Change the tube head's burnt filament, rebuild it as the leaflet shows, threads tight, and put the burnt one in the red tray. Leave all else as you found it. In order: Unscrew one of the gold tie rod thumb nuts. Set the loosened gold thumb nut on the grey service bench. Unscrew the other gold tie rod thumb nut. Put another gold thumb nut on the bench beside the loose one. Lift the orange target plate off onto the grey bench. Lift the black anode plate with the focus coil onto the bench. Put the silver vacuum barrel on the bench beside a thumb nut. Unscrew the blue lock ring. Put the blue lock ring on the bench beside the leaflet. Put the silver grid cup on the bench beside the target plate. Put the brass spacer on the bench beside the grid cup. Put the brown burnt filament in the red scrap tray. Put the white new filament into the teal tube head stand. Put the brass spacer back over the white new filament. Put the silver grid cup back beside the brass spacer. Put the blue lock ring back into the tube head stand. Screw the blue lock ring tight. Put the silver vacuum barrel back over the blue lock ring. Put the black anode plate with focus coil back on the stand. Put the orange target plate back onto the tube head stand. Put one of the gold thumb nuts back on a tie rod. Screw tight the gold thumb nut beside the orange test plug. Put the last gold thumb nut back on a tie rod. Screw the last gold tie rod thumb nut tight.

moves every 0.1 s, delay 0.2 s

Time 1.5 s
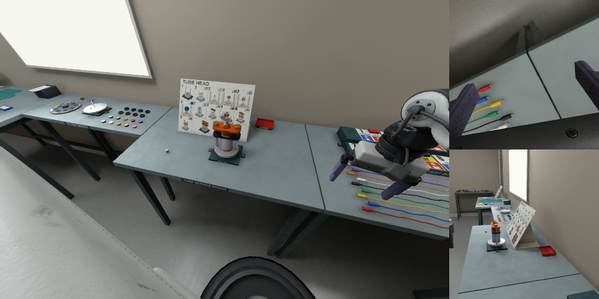C543 R590589309500600501411499545110e590544219

hold
B503502500
B510508500
B520517500
B530526500
B538533500
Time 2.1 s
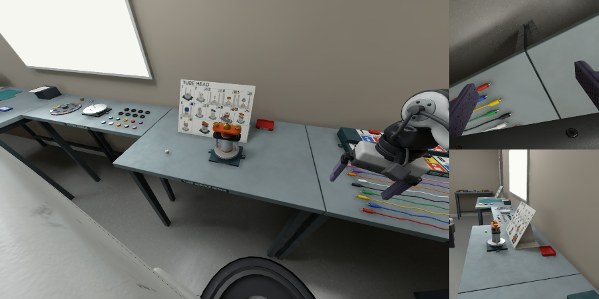C543 R590589309500600501411499546110e590544218

B544538500
B547540500
B547541501
B545539501
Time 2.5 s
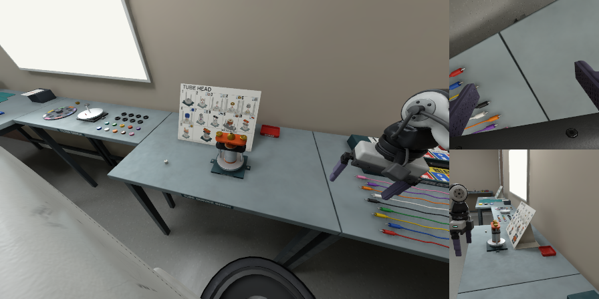C543 R590589309500600501411499545110e590544216

B540535500
B534529500
B525521500
B515513500
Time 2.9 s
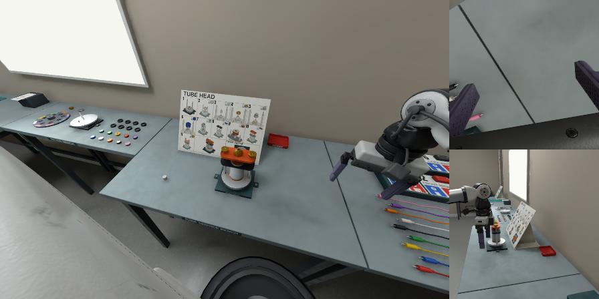C543 R590589309500600500411500545110e590544218

hold
hold
hold
hold
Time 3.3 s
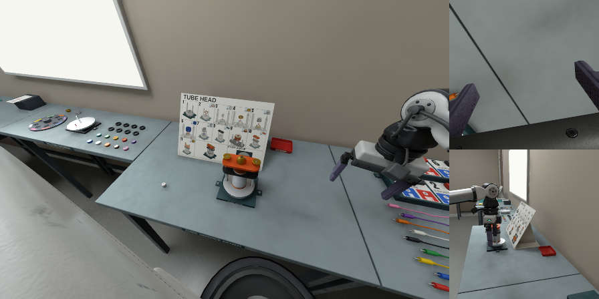C543 R590589309500600500411500546110e590544219

hold
hold
hold
R490498504500518500460e502501504
R479496508500538500460e500495507
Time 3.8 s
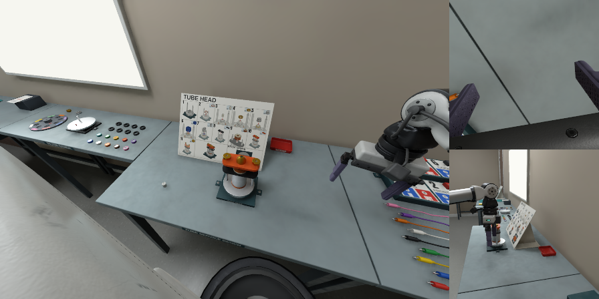C543 R590589309500600501411499545110e590544219

R472495511500551500460e501495511
R470495511500554500500e501495513
R470494511500555500500e502495514
R469494512500556500464e502495516
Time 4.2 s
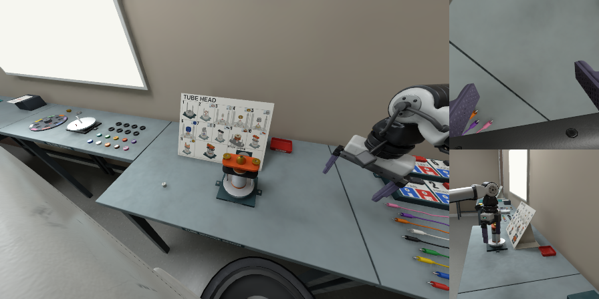C543 R584587311500600501437500578110e590542221

R469494512500557500500e499490516
R469495512501557500500e498490516
R470495511501556500500e499493518
R470495511500556500500e503499521
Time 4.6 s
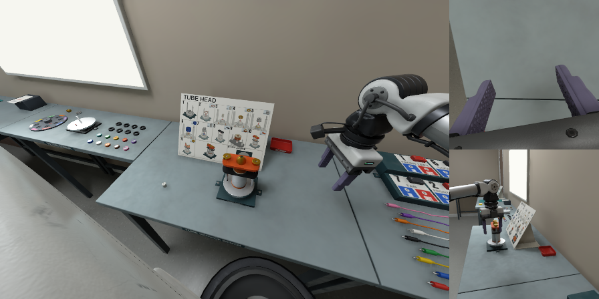C543 R571585315500600500509500600070e590540227

R470495511500556500500e504502524
R469495512500556500500e502498523
R469496512501557500500e500497524
R468495512501558500500e500498526
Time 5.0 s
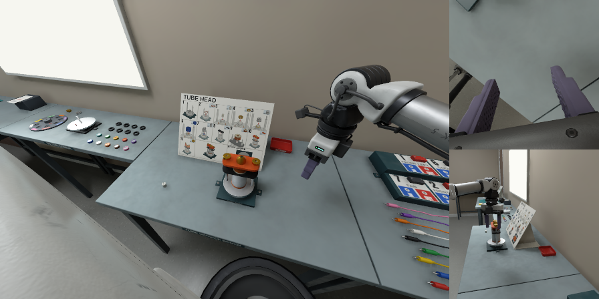C543 R557583320501600500582500558060e590538238

R468496512501559500500e500500528
R468496512501560500500e499500529
R468497512500560500500e498500531
R468497512500559500500e497501532
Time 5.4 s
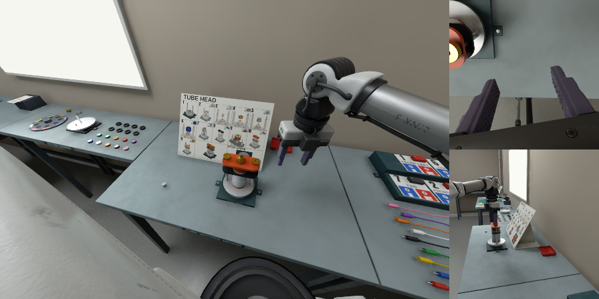C543 R546581324500600500600500492060e590537246

R469499512501556500500e499507534
R472501511501552500500e499510532
R478503509501540501500e499509526
R487505505500524500500e499504514
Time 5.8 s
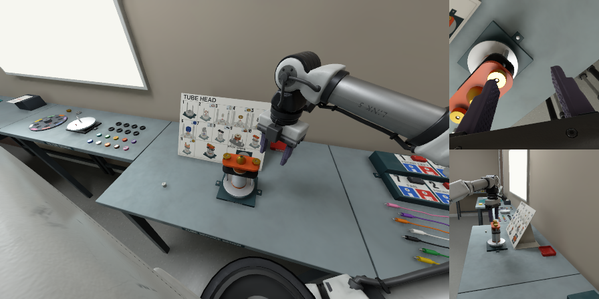C543 R532580329501600500557500418060e589539262

R494504502500510500500
hold
hold
R500500500
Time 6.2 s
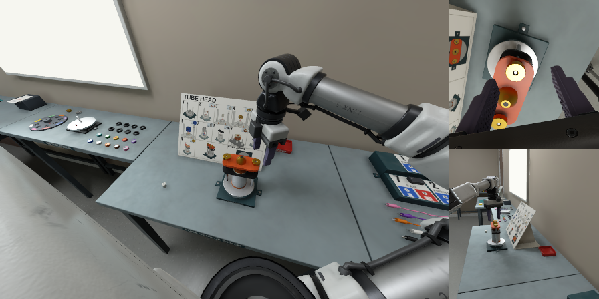C543 R527582331500600500529500404060e588540266

hold
R500502500500503500478
R498510503500518500500e501506505
R496518506500534500500e500505507
R495523507500539500500e498499505
R496522505500534500500e500500503
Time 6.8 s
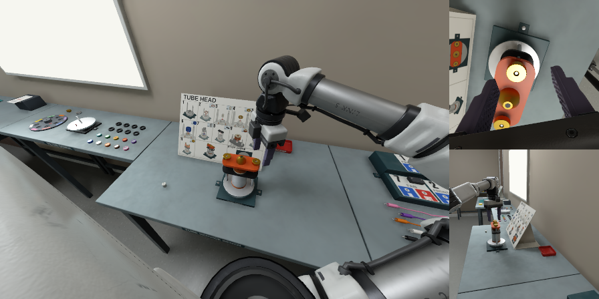C543 R526584331500600500515500401060e588541267

R497517502501521500500e503509505
R499511501e505515506
hold
R500501500
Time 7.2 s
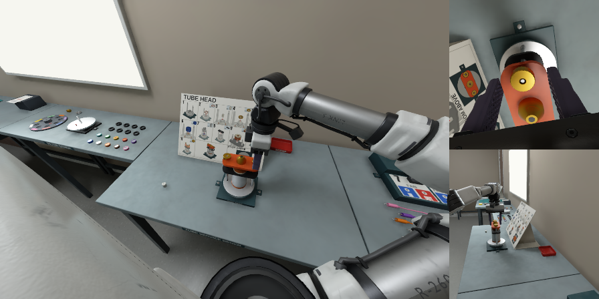C543 R525592333500600500476500403044e588542268

R500500500
hold
hold
hold
hold
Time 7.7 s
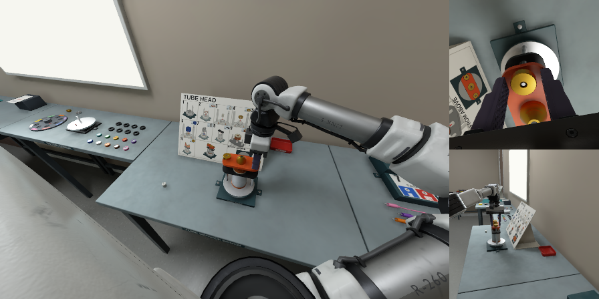C543 R525593333500600500475500403038e589544269

R500500500500499500462
hold
R500500500500498500500
R501500500500496500500
R501500500500492500500
R500500500499485500500
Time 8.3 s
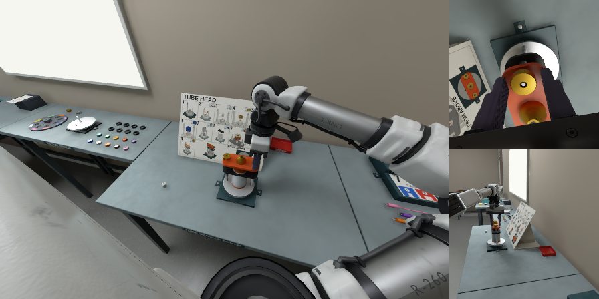C543 R525593333500600500478500402026e589545269

R500500500499469500500
R500500500500453500500e506524510
R500500500500443500500
R500500500499441500500e502511506
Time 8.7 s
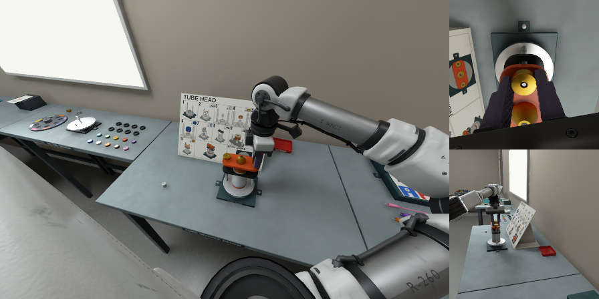C543 R525593333500600500517500401026e590550272

R500500500499441500500e500499500
R500500500499441500500e500498499
R500500500499441500500e499496499
R500500500500441500500
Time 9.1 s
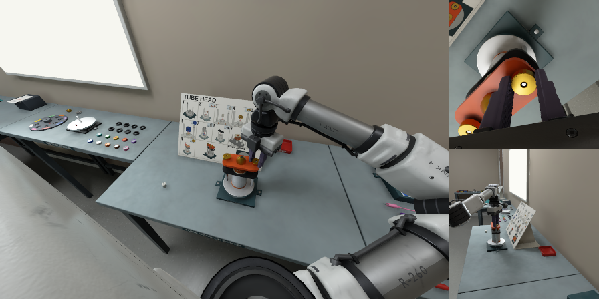C543 R525593333500600500583500445025e591553273

R500500500500441500500e500500500
R500500500500441500500e500500500
R500500500500441500500e499495498
R500500500500441500500e500502501
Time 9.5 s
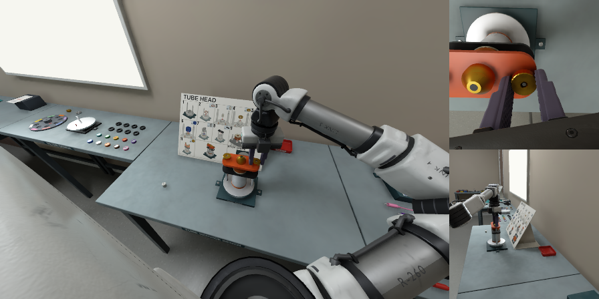C543 R525593333500600500598500522025e591553273

R500500500500441500500e499500501
R500500500499441500500e499497500
R500501500499441500500e500499500
R500501500500442500500e500501501
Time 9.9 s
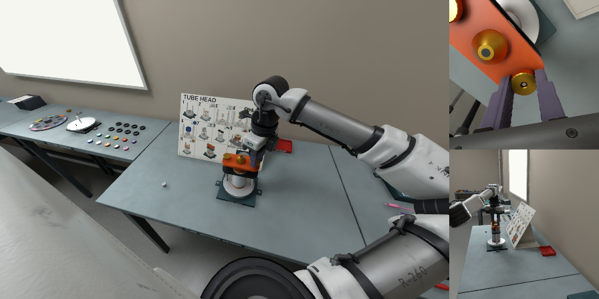C543 R525593333500600500551500586025e591553273

R500501500500441500500e500504502
R500501500499441500500e499498500
R500501500499441500500e500503502
R500501500500441500500e500500500
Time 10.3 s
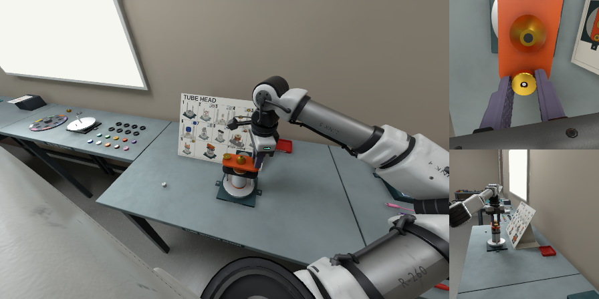C543 R525592333500600500473500596025e591553273

R500501500499441500500e500501502
R500501500499441499500e499496500
R500501500500441499500e499496499
R500501500500441500500e500501500
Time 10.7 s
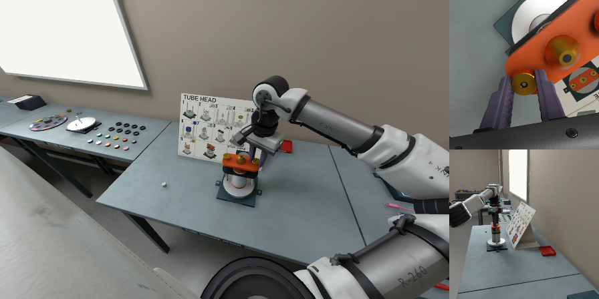C543 R525593333500600500417500556025e591553273

R500501499499441500500
R500501499499445499500e500504503
R500501500499464499500e499495499
R500501500500485500500
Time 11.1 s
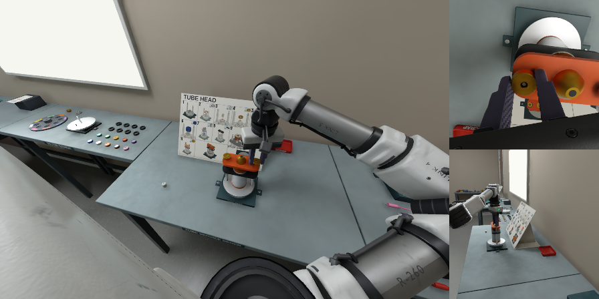C543 R525593333500600500402500479025e591554274

R500501500500497500500
hold
hold
R500501500500502500510
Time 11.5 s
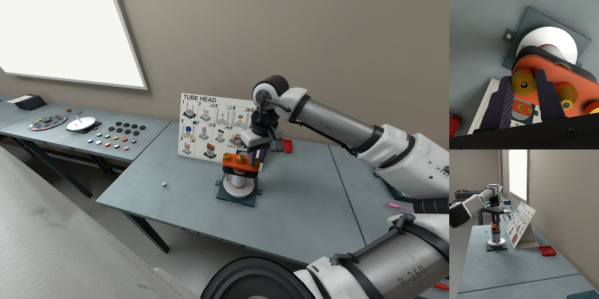C543 R525592333500600500410500457025e591553273

R500501499500508500500
R500501499500526500500
R500501499500545500500
R500500500500557500500e493471488
R500500500500559500500e496483493
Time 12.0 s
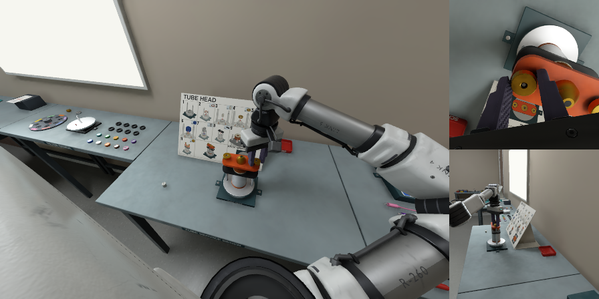C543 R525593333500600500402500478035e590550271

R500499500500559500500e497488495
R500500500500558500500e500499499
R500500500501559500500e499497498
R500500500501559500500e500501500
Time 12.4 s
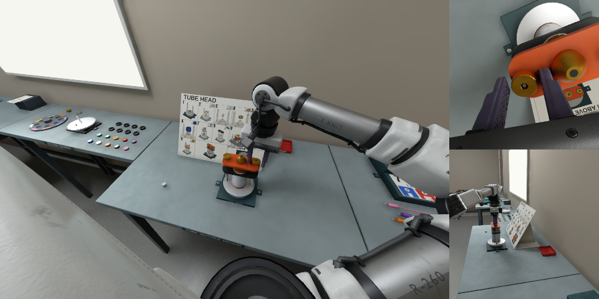C543 R525593333500600500412500547035e589545269

R500500501500559500500e500501501
R500500500500559500500e499499501
R500500500500559500500e500501501
R500500500501559500500e500499499
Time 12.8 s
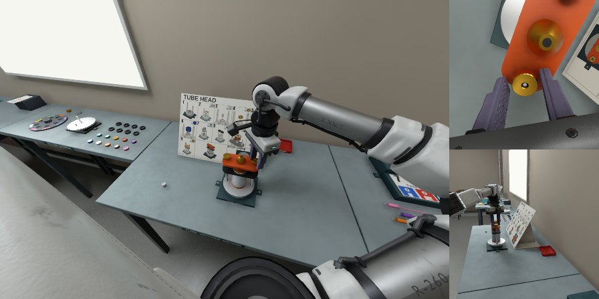C543 R525593333500600500483500599035e589544269

R500500500500558500500e500501500
R500500500500559500500e500501501
R500500500500559500500e500500500
R500500500501559500500e500501501
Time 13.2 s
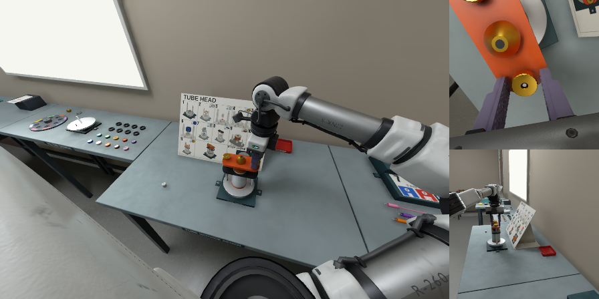C543 R525593333500600500551500586035e589544269

R500500500500559499500e500498499
R500500500500559500500e500500500
R500500500500559500500e500501501
R500500500500558500500e500499499
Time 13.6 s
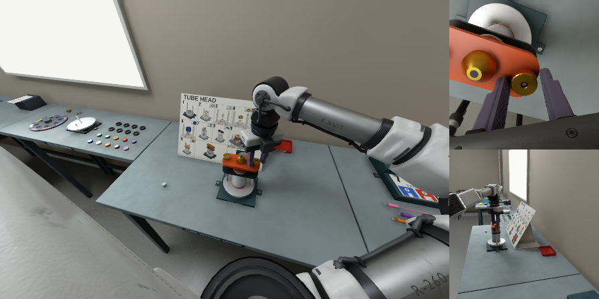C543 R525593333500600500599500512035e589544269

R500500500500558500500e500501501
R500500500500559499500e500499499
R500500500501559500500e500501500
R500500500501559500500e500501500
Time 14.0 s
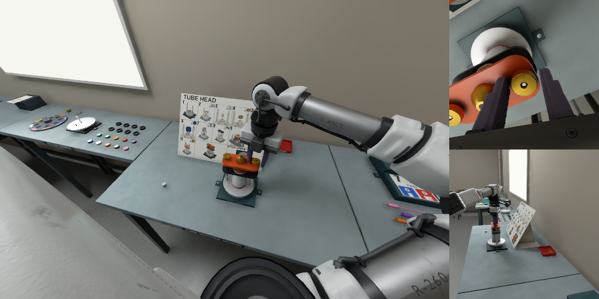C543 R525593333500600500578500437035e589544269

R500500500500559500500e500498499
R500500500500555500500e498495499
R500500500500536500500
R500500500500515500500
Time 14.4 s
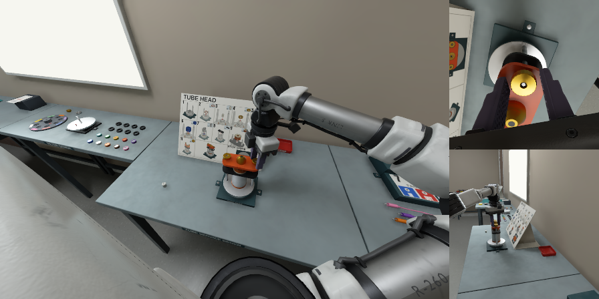C543 R525593333500600500518500402035e589544269

R500500500500503500500
hold
hold
R500500500500499500464
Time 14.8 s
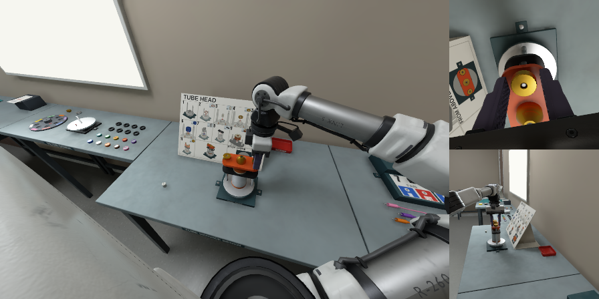C543 R525593333500600500485500401035e588542268

R500500500500497500500e501505503
R500500500500495500500
R500500500500490500500
R500500500499473500500
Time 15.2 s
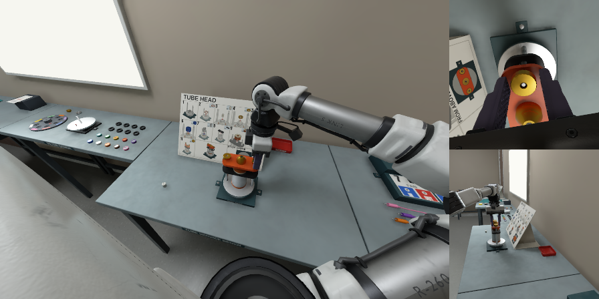C543 R525593333500600500488500401027e589544269

R500500500499455500500
R500500500499445500500e506527513
R500500500500442500500e504519508
R500500500500442500500e502511505
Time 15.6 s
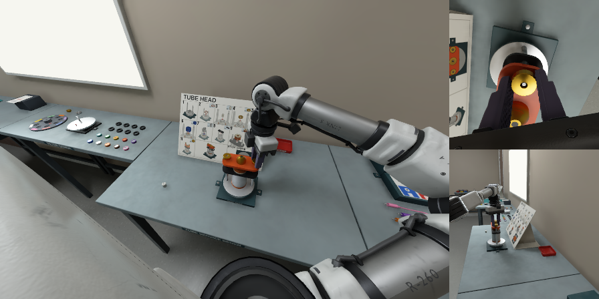C543 R525593333500600500530500405026e590548271

R500500500499442500500e500502502
R500500500499441500500e500502502
R500500500499441500500e499496499
R500500500500441500500e500498499
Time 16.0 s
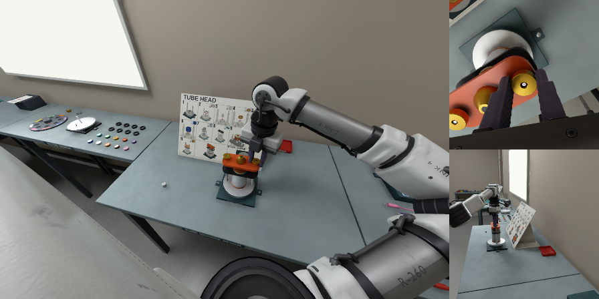C543 R525593333500600500589500455026e591553273

R500500500500442500500e499496499
R500500500500442500500e500502501
R500500500500442500500e500501500
R500500500500441500500e499499500
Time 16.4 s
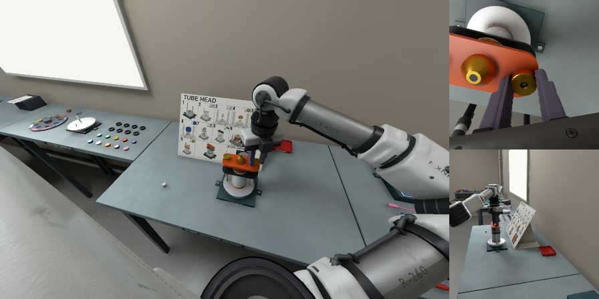C543 R525593333500600500591500543026e591553273

R500500500499441500500e500499500
R500500500499441500500e500500501
R500500500500441500500e500502501
R500500500500442500500e499497499
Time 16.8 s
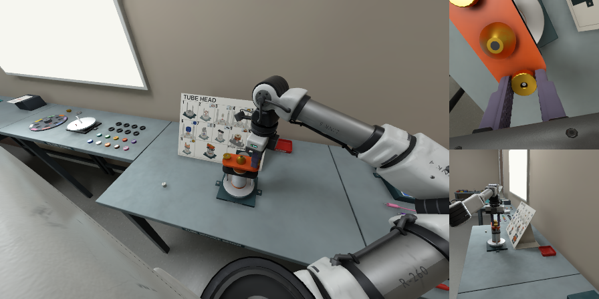C543 R525593333500600500541500591026e591553273

R500500500499442500500e500503502
R500500500499442500500e500499500
R500500500499441500500e500501501
R500500500499441500500e499497500
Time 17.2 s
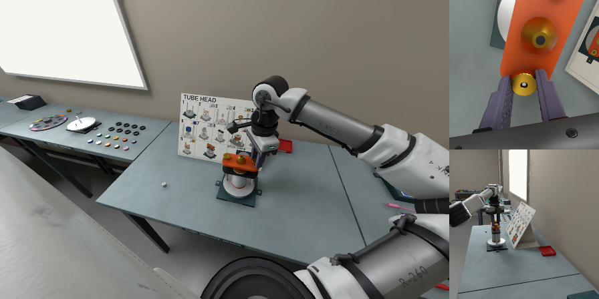C543 R525593333500600500463500593026e591553273

R500500500499441500500e500502502
R500500500499442500500e500500501
R500500500500442500500e499498500
R500500500500441499500e499499501
